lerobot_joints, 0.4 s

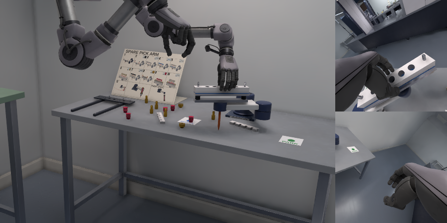R joints 13 16 128 15 -102 11, 480 -320 408, 1 0 -100, 100 -1 1, 32, tips 15 23 124, 23 71 125, 5 71 125, -11 40 66, -27 37 59. L joints 39 -1 54 37 -86 -69, 596 155 209, -9 -4 -99, -33 94 -1, 44, tips 15 -17 124, 23 -76 126, 5 -76 125, -13 -76 122, -33 -73 110. Torso joints 634. Base. Camera 691 -1491 564, -19 94 -28, 98 21 3
{"right_j1.pos": 13.4, "right_j2.pos": 16.4, "right_j3.pos": 127.5, "right_j4.pos": 15.3, "right_j5.pos": -102.3, "right_j6.pos": 10.6, "right_grip.pos": 34, "right_thumb_x.pos": 14.9, "right_thumb_y.pos": 23.3, "right_thumb_z.pos": 123.9, "right_index_x.pos": 22.6, "right_index_y.pos": 70.9, "right_index_z.pos": 124.8, "right_middle_x.pos": 5.0, "right_middle_y.pos": 70.6, "right_middle_z.pos": 125.0, "right_ring_x.pos": -11.3, "right_ring_y.pos": 39.9, "right_ring_z.pos": 65.8, "right_little_x.pos": -27.0, "right_little_y.pos": 37.3, "right_little_z.pos": 59.2, "left_j1.pos": 39.3, "left_j2.pos": -0.7, "left_j3.pos": 54.3, "left_j4.pos": 36.6, "left_j5.pos": -85.6, "left_j6.pos": -68.8, "left_grip.pos": 46, "left_thumb_x.pos": 14.8, "left_thumb_y.pos": -17.0, "left_thumb_z.pos": 124.2, "left_index_x.pos": 23.1, "left_index_y.pos": -76.2, "left_index_z.pos": 125.9, "left_middle_x.pos": 5.0, "left_middle_y.pos": -76.2, "left_middle_z.pos": 125.4, "left_ring_x.pos": -13.4, "left_ring_y.pos": -75.9, "left_ring_z.pos": 121.9, "left_little_x.pos": -33.4, "left_little_y.pos": -72.6, "left_little_z.pos": 109.8, "t1.pos": 633.6, "forward.pos": 0.0, "left.pos": 0.0, "turn_left.pos": 0.0}

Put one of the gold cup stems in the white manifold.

{"right_j1.pos": 13.4, "right_j2.pos": 16.4, "right_j3.pos": 127.5, "right_j4.pos": 15.3, "right_j5.pos": -102.3, "right_j6.pos": 10.6, "right_grip.pos": 34, "right_thumb_x.pos": 14.9, "right_thumb_y.pos": 22.8, "right_thumb_z.pos": 123.9, "right_index_x.pos": 22.8, "right_index_y.pos": 70.1, "right_index_z.pos": 124.8, "right_middle_x.pos": 5.0, "right_middle_y.pos": 70.8, "right_middle_z.pos": 125.0, "right_ring_x.pos": -11.5, "right_ring_y.pos": 40.5, "right_ring_z.pos": 65.2, "right_little_x.pos": -27.1, "right_little_y.pos": 37.5, "right_little_z.pos": 59.1, "left_j1.pos": 39.2, "left_j2.pos": -0.7, "left_j3.pos": 55.1, "left_j4.pos": 36.5, "left_j5.pos": -86.1, "left_j6.pos": -68.5, "left_grip.pos": 47, "left_thumb_x.pos": 14.7, "left_thumb_y.pos": -16.9, "left_thumb_z.pos": 124.1, "left_index_x.pos": 23.6, "left_index_y.pos": -77.2, "left_index_z.pos": 125.9, "left_middle_x.pos": 5.0, "left_middle_y.pos": -76.9, "left_middle_z.pos": 125.7, "left_ring_x.pos": -13.9, "left_ring_y.pos": -76.7, "left_ring_z.pos": 121.9, "left_little_x.pos": -34.6, "left_little_y.pos": -77.5, "left_little_z.pos": 109.8, "t1.pos": 633.7, "forward.pos": 0.0, "left.pos": 0.0, "turn_left.pos": 0.0}
